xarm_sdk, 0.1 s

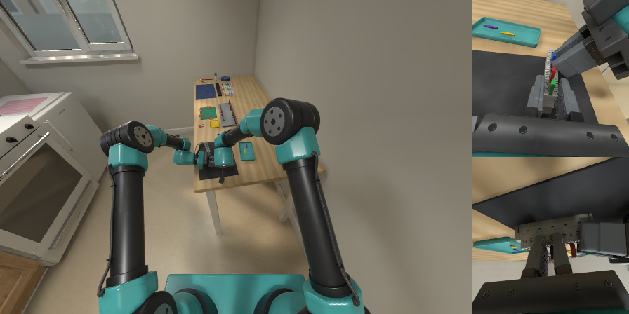R 656 62 53, 59 4 -81, -7 100 0, 12. L 672 117 41, 6 -96 -26, -100 -6 0, 20. Camera 51 0 704, 71 0 -71, 0 -100 0
right.set_servo_cartesian([655.9, 61.8, 52.7, 179.8, 36.1, -176.4])
right.set_gripper_position(108)
left.set_servo_cartesian([672.4, 116.9, 41.1, -179.6, -74.8, -86.7])
left.set_gripper_position(179)

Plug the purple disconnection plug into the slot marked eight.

right.set_servo_cartesian([652.8, 60.8, 57.7, 180.0, 36.2, -176.4])
right.set_gripper_position(190)
left.set_servo_cartesian([672.4, 117.1, 39.1, -179.9, -74.7, -86.4])
left.set_gripper_position(0)
